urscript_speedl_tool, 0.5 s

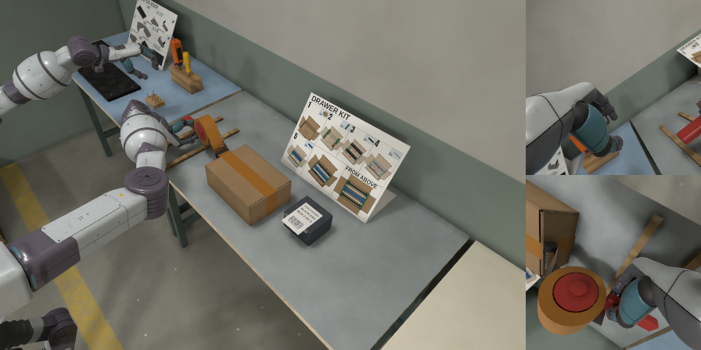R -270 909 1171, 83 9 55, 1 99 -17, 15, tips 19 39 153, 28 75 154, 5 75 155. L -461 736 1325, 42 86 29, -71 50 -49, 36, tips 21 -30 153, 30 -86 155, 5 -86 154. Base. Camera 1009, 0 71 70, 100 0 0

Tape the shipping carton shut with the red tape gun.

speedl(in_tool([0.024, 0.004, 0.003, -0.01, 0.00, 0.05]), a=5) # right
rq_move(255) # right
set_thumb([0.002, 0.000, 0.000]) # right
set_index([0.000, 0.000, 0.000]) # right
set_middle([0.000, 0.000, 0.000]) # right
speedl(in_tool([0.000, 0.000, 0.000, 0.00, 0.00, 0.00]), a=5) # left
rq_move(177) # left
set_thumb([0.000, 0.000, 0.000]) # left
set_index([0.000, 0.000, 0.000]) # left
set_middle([0.000, 0.000, 0.000]) # left
set_base([0.000, 0.000, 0.000])
